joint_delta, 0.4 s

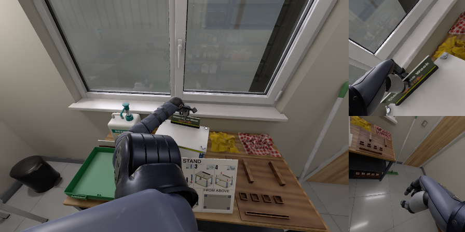R joints 109 100 -112 117 94 -52 -15, 420 -410 383, 0 0 -100, 87 50 0, 7, tips 15 31 125, 16 62 125, 6 44 75, -9 41 66, -21 39 59. L joints -23 47 43 91 39 -61 17, 358 703 261, 5 6 -100, -73 -68 -7, 0, tips 15 -41 125, 20 -54 127, 4 -53 125, -12 -49 122, -27 -50 109. Torso joints 868. Base. Head 72 39. Camera 76 81 830, 24 74 -63, 95 -31 0

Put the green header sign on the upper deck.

R500499500500500500501501t500500500i500500500m500500500r500500499l500500500 L501500497499499500501503t500502500i499496500m500497500r500497500l500497500 B500500500 E499500
